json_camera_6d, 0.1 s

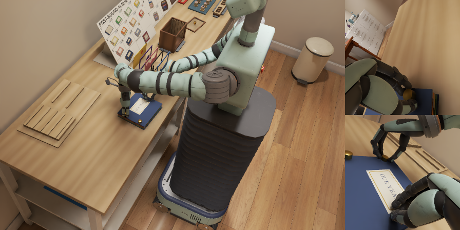R -119 -80 1729, -17 85 50, -98 -7 -21, 3, tips 13 32 105, 20 47 106, 5 47 105. L -234 -12 1654, -12 64 76, -27 -76 59, 17, tips 13 -24 104, 20 -53 105, 4 -53 105. Base. Camera 1322, 11 -63 -76
{"right": {"position": [-0.119, -0.080, 1.729], "rotation": [0.143, 0.520, -0.842, -0.975, -0.072, -0.210], "gripper": 0.003, "thumb": [0.013, 0.032, 0.105], "index": [0.020, 0.047, 0.106], "middle": [0.005, 0.047, 0.105]}, "left": {"position": [-0.234, -0.012, 1.654], "rotation": [-0.957, 0.135, -0.259, -0.267, -0.760, 0.593], "gripper": 0.017, "thumb": [0.013, -0.024, 0.104], "index": [0.020, -0.053, 0.105], "middle": [0.004, -0.053, 0.105]}, "base": [0.000, 0.000, 0.000]}

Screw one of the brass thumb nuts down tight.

{"right": {"position": [-0.120, -0.074, 1.737], "rotation": [0.139, 0.520, -0.843, -0.978, -0.063, -0.200], "gripper": 0.010, "thumb": [0.013, 0.032, 0.105], "index": [0.020, 0.046, 0.105], "middle": [0.006, 0.062, 0.111]}, "left": {"position": [-0.235, -0.010, 1.655], "rotation": [-0.754, 0.444, -0.484, -0.647, -0.630, 0.430], "gripper": 0.022, "thumb": [0.013, -0.021, 0.104], "index": [0.020, -0.057, 0.105], "middle": [0.005, -0.056, 0.105]}, "base": [0.000, 0.000, 0.000]}
